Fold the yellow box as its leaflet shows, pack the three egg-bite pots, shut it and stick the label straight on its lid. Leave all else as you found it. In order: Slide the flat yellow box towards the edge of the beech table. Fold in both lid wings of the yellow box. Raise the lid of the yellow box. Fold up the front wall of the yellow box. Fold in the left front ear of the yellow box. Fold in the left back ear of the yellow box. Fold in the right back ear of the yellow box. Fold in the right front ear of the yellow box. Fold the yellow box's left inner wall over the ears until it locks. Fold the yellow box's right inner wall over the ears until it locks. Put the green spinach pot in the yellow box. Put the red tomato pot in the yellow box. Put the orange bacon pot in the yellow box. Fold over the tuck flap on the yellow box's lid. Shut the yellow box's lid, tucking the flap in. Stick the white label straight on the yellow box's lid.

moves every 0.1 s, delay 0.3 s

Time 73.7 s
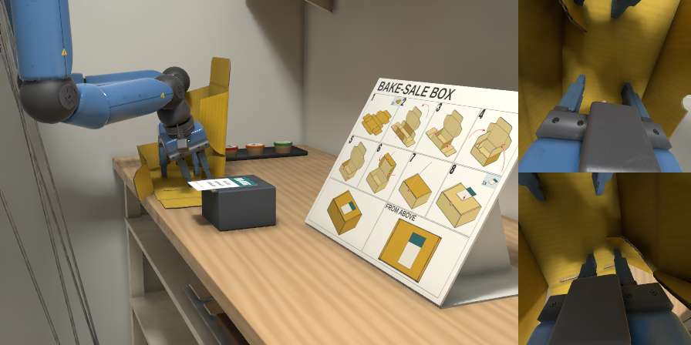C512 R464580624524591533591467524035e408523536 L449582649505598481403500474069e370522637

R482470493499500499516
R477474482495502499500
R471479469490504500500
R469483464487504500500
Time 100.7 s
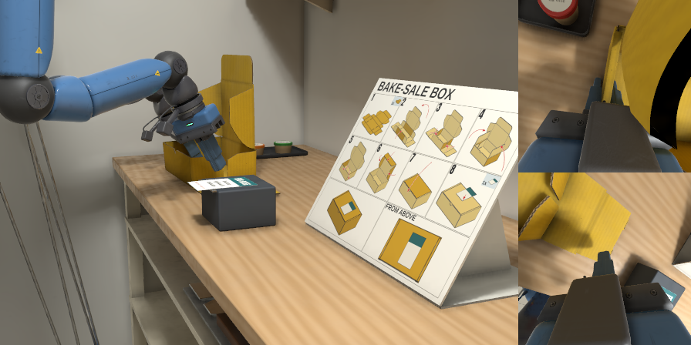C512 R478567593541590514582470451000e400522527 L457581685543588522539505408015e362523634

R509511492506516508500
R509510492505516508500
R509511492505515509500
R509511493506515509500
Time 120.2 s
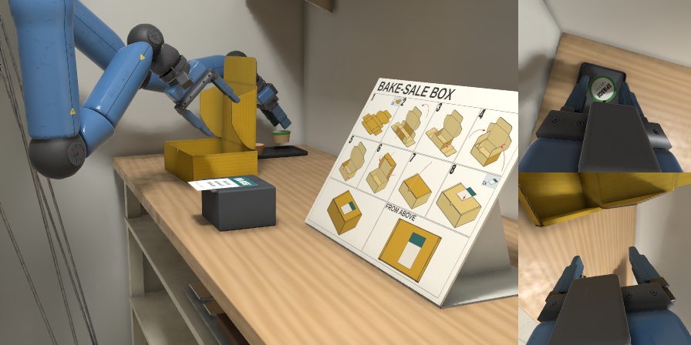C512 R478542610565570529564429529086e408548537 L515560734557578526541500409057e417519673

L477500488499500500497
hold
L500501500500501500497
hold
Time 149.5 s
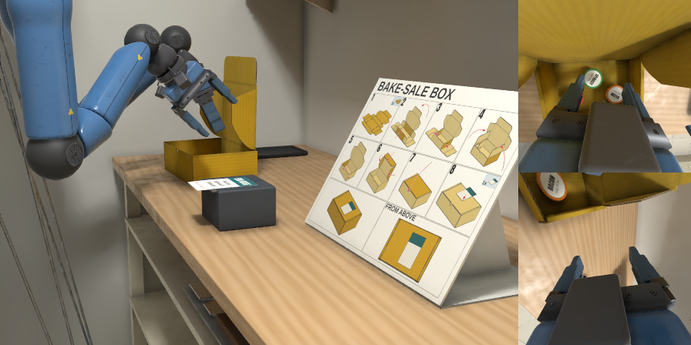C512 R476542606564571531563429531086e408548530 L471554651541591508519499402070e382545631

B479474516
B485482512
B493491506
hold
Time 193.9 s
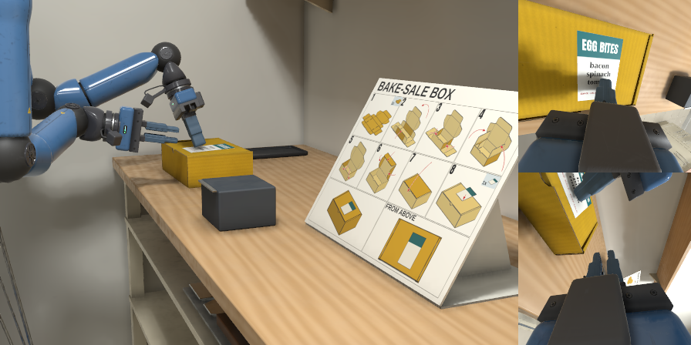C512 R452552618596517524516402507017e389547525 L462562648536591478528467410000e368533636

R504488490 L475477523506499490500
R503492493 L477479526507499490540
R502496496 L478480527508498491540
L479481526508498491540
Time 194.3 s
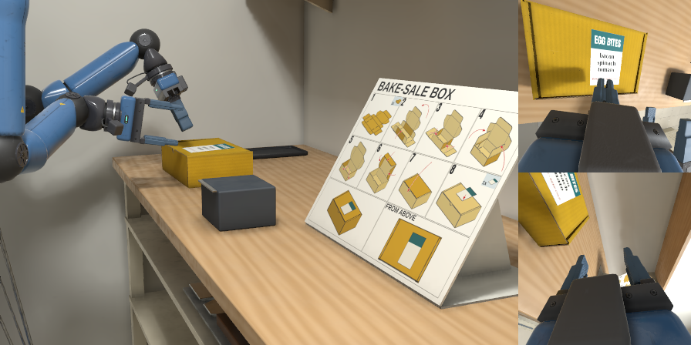C512 R454546612595518524517402507070e388546520 L453552653546587484526470408004e361537636

L483485521506499493540
L488489515504499495539
L494494507503499497500
L499498502
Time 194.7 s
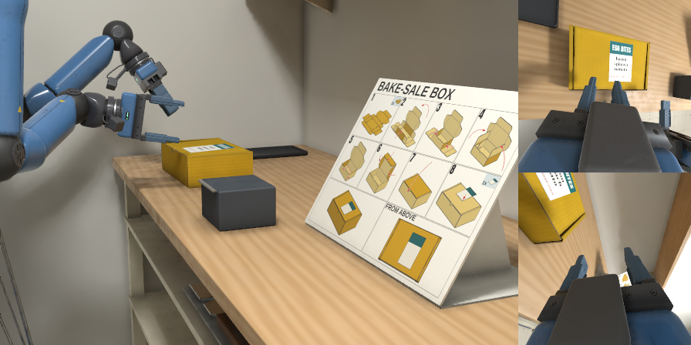C512 R455544611596518524516402507069e388545519 L443544665558581495524477406038e351541637

hold
hold
hold
hold
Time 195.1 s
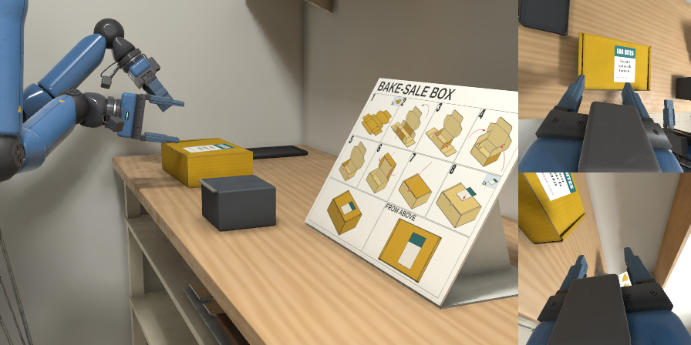C512 R455544611596518524516402507069e388545519 L441542668561579498524479405070e348542637

hold
hold
R499499500
hold
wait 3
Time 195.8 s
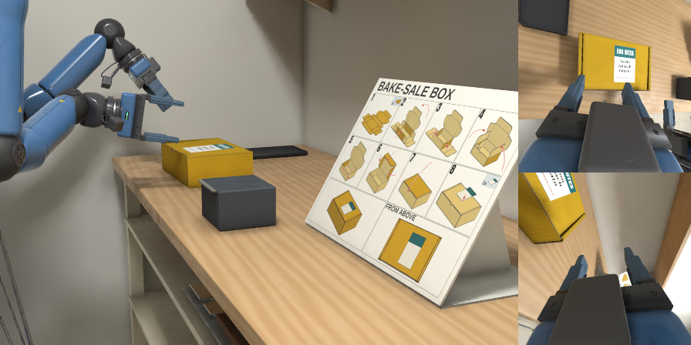C512 R455544611596518524516402507069e388545519 L441542668561579498524479405070e349542637

R500500499
hold
hold
hold
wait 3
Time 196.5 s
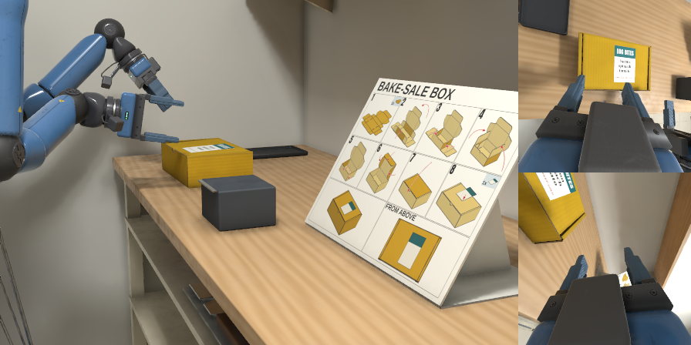C512 R455544611596518524516402507069e388545518 L441542668561579498524479405070e349542637

hold
hold
hold
hold
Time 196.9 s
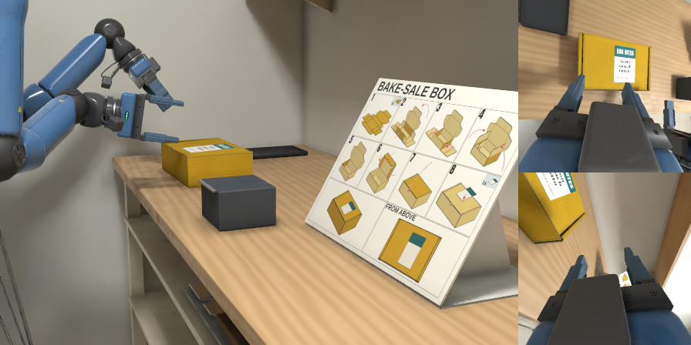C512 R455544611596518524516402507069e388545518 L441542668561579498524479405070e349542637

hold
hold
hold
hold
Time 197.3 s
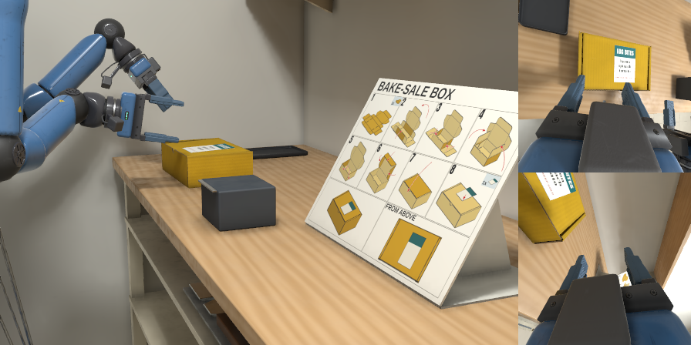C512 R455544611596518524516402507069e388545518 L441542668561579498524479405070e349542637

done
